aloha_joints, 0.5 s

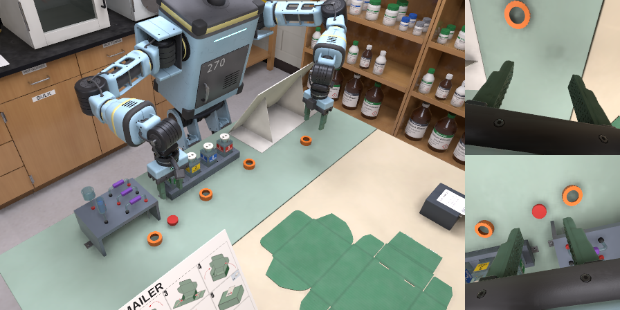R joints 97 79 -82 91 88 -91 13, 427 -540 206, 0 -1 -100, -2 -100 1, 50. L joints 118 24 -117 95 -78 68 -32, 481 112 162, 0 0 -100, 99 -14 0, 68. Torso joints 492. Base. Camera 1124 -986 1044, -53 54 -65, 70 71 2
[2.052, 0.413, -2.040, 1.652, -1.368, 1.193, -0.564, 0.62, 1.691, 1.372, -1.433, 1.582, 1.543, -1.595, 0.225, 0.46, 0.492, 0.000, 0.000, 0.000]

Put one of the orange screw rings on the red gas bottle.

[1.967, 0.514, -2.187, 1.800, -1.543, 1.016, -0.095, 0.62, 1.690, 1.372, -1.434, 1.581, 1.543, -1.595, 0.225, 0.46, 0.493, 0.000, 0.000, 0.000]
